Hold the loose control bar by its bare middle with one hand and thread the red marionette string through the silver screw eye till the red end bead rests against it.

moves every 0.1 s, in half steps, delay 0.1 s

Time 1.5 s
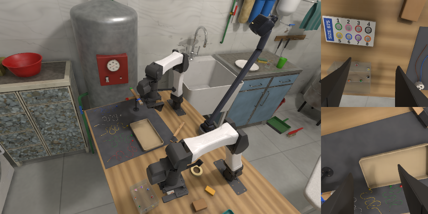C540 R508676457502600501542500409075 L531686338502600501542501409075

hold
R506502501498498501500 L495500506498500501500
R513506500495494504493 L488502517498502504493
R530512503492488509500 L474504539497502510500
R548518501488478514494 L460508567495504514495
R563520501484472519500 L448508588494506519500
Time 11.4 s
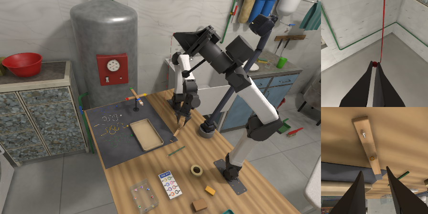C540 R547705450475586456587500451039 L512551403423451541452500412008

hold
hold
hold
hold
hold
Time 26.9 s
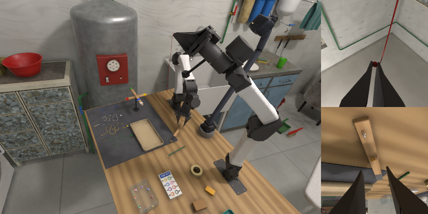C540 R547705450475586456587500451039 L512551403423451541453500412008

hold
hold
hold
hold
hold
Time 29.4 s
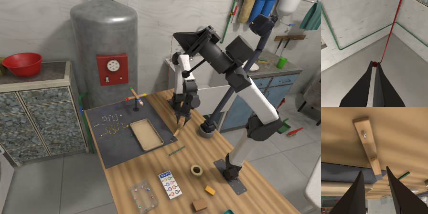C540 R547705450475586456587500451039 L512551403423451541453500412008

hold
hold
hold
hold
hold
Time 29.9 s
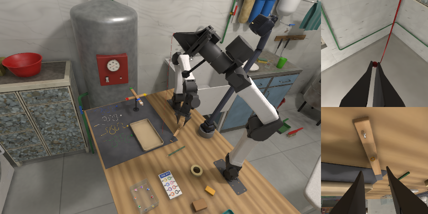C540 R547705450475586456587500451039 L512551403423451541453500412008

hold
hold
hold
hold
hold
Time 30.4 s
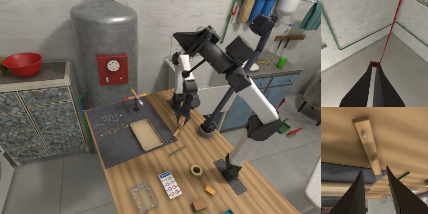C540 R547705450475586456587500451039 L512551403423451541453500412008

hold
hold
hold
hold
hold
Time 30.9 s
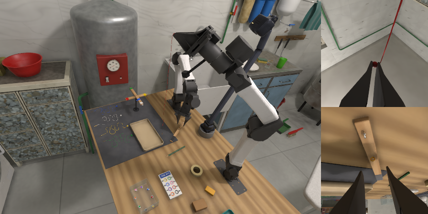C540 R547705450475586456587500451039 L512551403423451541453500412008

hold
hold
hold
hold
hold
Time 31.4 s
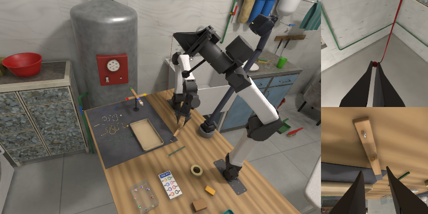C540 R547705450475586456587500451039 L512551403423451541453500412008

hold
hold
hold
hold
hold
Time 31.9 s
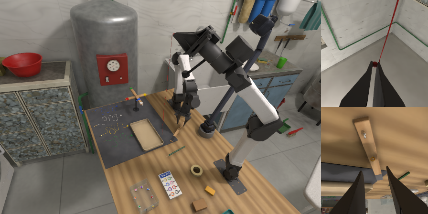C540 R547705451475586456587500451039 L512551403423451541453500412008

hold
hold
hold
hold
hold
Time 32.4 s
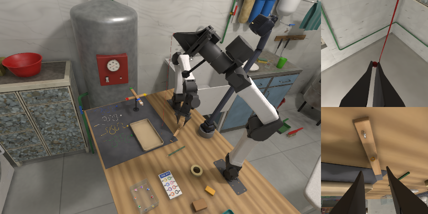C540 R547705451475586456587500451039 L512551403423451541453500412008

hold
hold
hold
hold
hold
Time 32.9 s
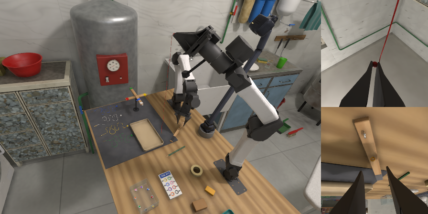C540 R547705451475586456587500451039 L512551403423451541453500412008

hold
hold
hold
hold
hold
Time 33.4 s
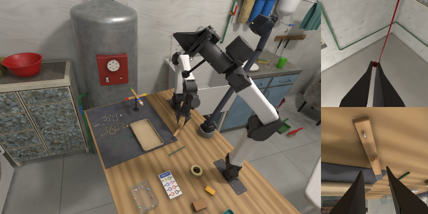C540 R547705451475586456587500451039 L512551403423451541453500412008

hold
hold
hold
hold
hold
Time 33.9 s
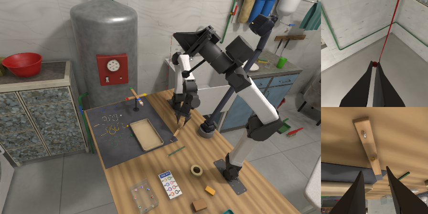C540 R547705451475586456587500451039 L512551403423451541453500412008

hold
hold
hold
hold
hold
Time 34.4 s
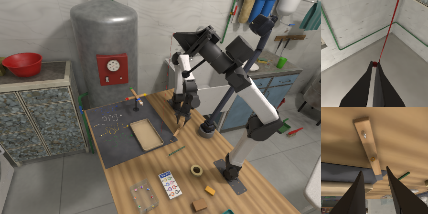C540 R547705451475586456587500451039 L512551403423451541453500412008

hold
hold
hold
hold
hold
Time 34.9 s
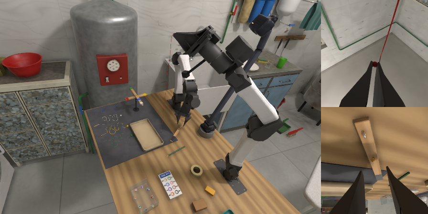C540 R547705451475586456587500451039 L512551403423451541453500412008

hold
hold
hold
hold
hold
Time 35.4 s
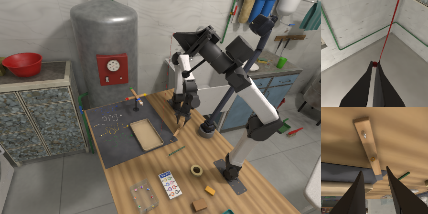C540 R547705451475586456587500451039 L512551403423451541453500412008

hold
hold
hold
hold
hold
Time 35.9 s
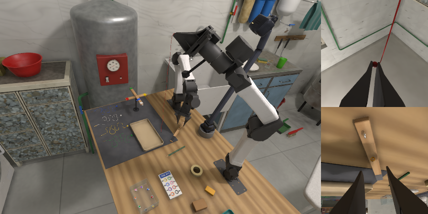C540 R547705451475586456587500451039 L512551403423451541453500412008

hold
hold
hold
hold
hold
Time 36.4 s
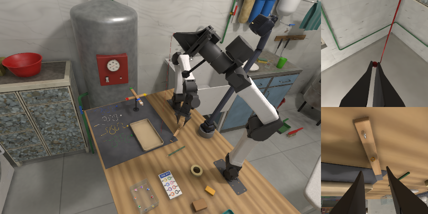C540 R547705451475586456587500451039 L512551403423451541453500412008

hold
hold
hold
hold
hold
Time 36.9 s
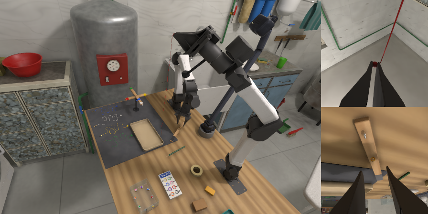C540 R547705451475586456587500451039 L512551403423451541453500412008

hold
hold
hold
hold
hold
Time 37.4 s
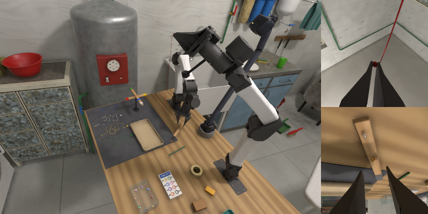C540 R547705451475586456587500451039 L512551403423451541453500412008

hold
hold
hold
hold
hold
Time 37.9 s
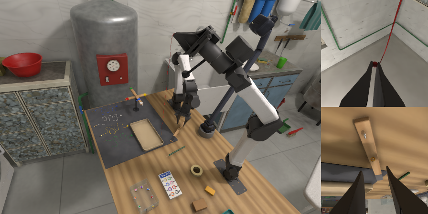C540 R547705451475586456587500451039 L512551403423451541453500412008

hold
hold
hold
hold
hold
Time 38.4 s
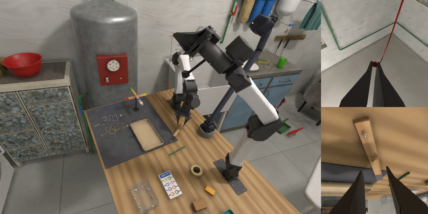C540 R547705451475586456587500451039 L512551403423451541453500412008

hold
hold
hold
hold
hold
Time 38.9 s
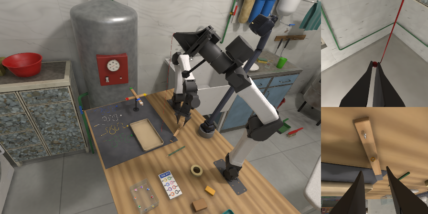C540 R547705451475586456587500451039 L512551403423451541453500412008

hold
hold
hold
hold
hold
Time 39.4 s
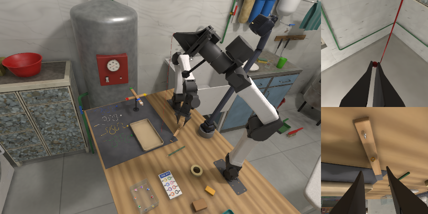C540 R547705451475586456587500451039 L512551403423451541453500412008

hold
hold
hold
hold
hold
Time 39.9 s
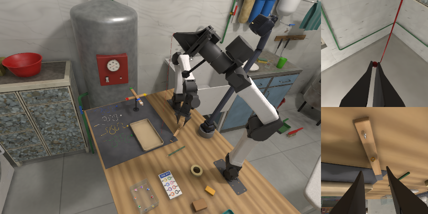C540 R547705451475586456587500451039 L512551403423451541453500412008

hold
hold
hold
hold
hold
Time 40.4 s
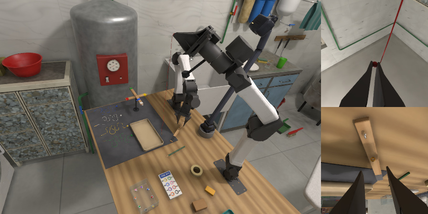C540 R547705451475586456587500451039 L512551403423451541453500412008

hold
hold
hold
hold
hold
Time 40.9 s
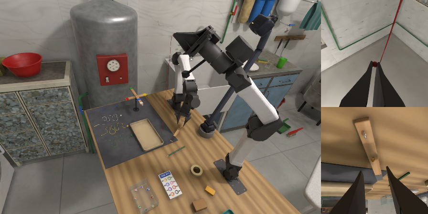C540 R547705451475586456587500451039 L512551403423451541453500412008

hold
hold
hold
hold
hold
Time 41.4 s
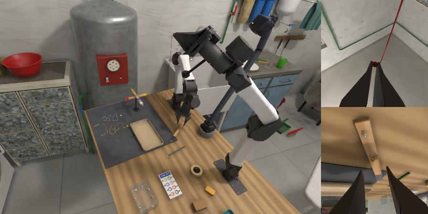C540 R547705451475586456587500451039 L512551403423451541453500412008

hold
hold
hold
hold
hold
hold
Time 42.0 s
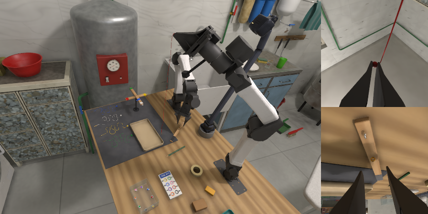C540 R547705451475586456587500451039 L512551403423451541453500412008

hold
hold
hold
hold
hold
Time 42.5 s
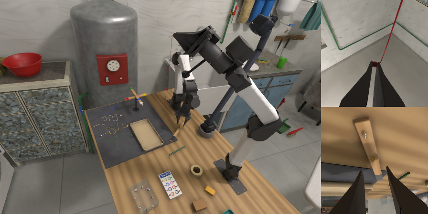C540 R547705451475586456587500451039 L512551403423451541453500412008

hold
hold
hold
hold
hold
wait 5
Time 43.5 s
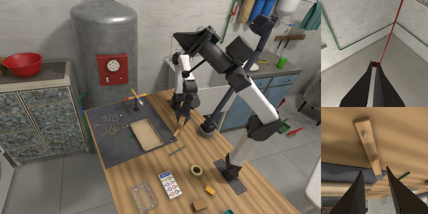C540 R547705451475586456587500451039 L512551403423451541453500412008

hold
hold
hold
hold
hold
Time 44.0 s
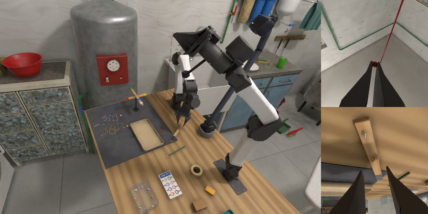C540 R547705451475586456587500451039 L512551403423451541453500412008

hold
hold
hold
hold
hold
hold
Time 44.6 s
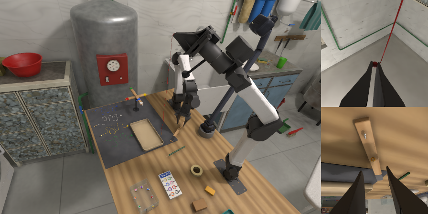C540 R547705451475586456587500451039 L512551403423451541453500412008

hold
hold
hold
hold
hold
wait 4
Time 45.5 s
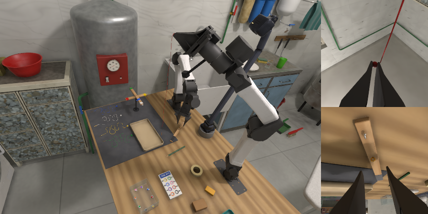C540 R547705451475586456587500451039 L512551403423451541453500412008

hold
hold
hold
hold
hold
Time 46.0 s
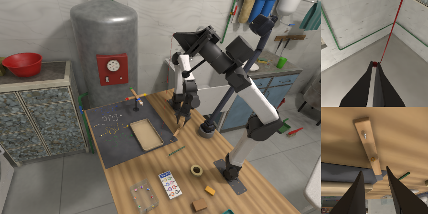C540 R547705451475586456587500451039 L512551403423451541453500412008

hold
hold
hold
hold
hold
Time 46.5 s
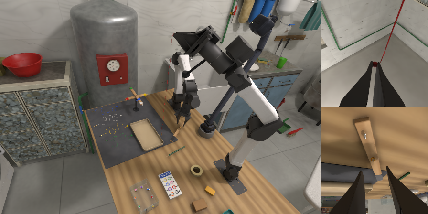C540 R547705451475586456587500451039 L512551403423451541453500412008

hold
hold
hold
hold
hold
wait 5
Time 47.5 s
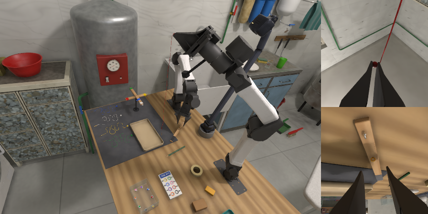C540 R547705451475586456587500451039 L512551403423451541453500412008

hold
hold
hold
hold
hold
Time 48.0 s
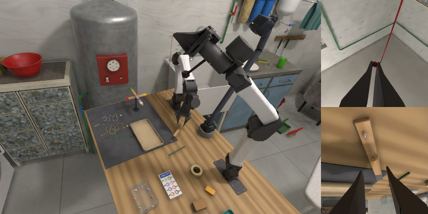C540 R547705451475586456587500451039 L512551403423451541453500412008

hold
hold
hold
hold
hold
hold
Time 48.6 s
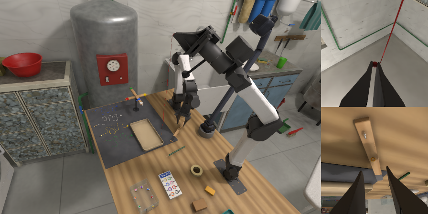C540 R547705451475586456587500451039 L512551403423451541453500412008

hold
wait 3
R499508498
R495514496
R491528492502502499500
R490538490
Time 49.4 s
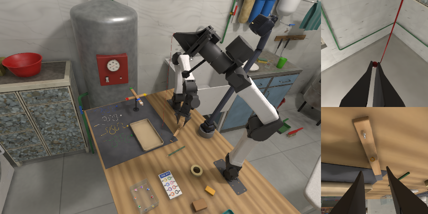C540 R547706450475586456587500451039 L512551403423451541453500412008

R491544492502502499500
R492544493
R495542496
R497540500502500499500
R500532503
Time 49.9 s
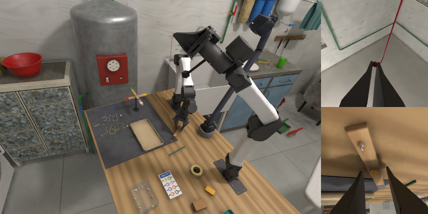C540 R545714447475586456586500449039 L512551403423451541453500412008

R500534503
R501534504503500500500
R501534504503500500461
hold
hold
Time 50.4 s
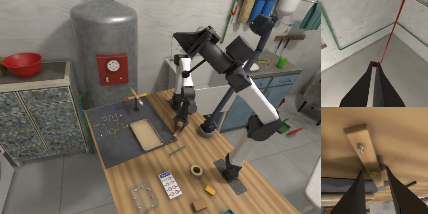C540 R546714447476586455587498450030 L512551403423451541453500412008

R500500503502500499500 L500500500500500500500
R500500503502500499503
hold
hold
hold
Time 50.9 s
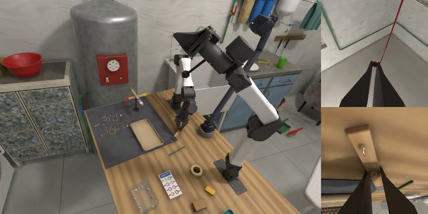C540 R547714446476586454587497450020 L512551403423451541453500412008

hold
hold
hold
hold
hold
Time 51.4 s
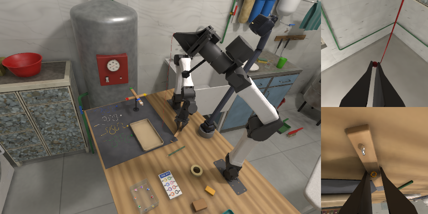C540 R547714446476586454587497450020 L512551403423451541453500412008

R494508509504502502480
R491510514508502504500
R492490516
R494466515
R493446508504500505500
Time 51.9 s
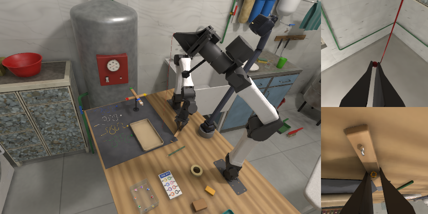C540 R546714447476586455587498450017 L512551403423451541453500412008

R493434490498496507500
R489438476492490513500
R489450466490484520500
R489464461489478526500
R489472456489474528500
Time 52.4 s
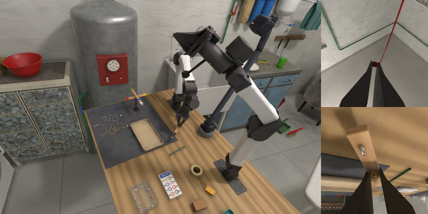C540 R545703446472585455589505454017 L512551403423451541453500412008

R487478450487474530500
R489482448487472532500
R488482447487472532500
R489484451488472531500
R487490455489472533500
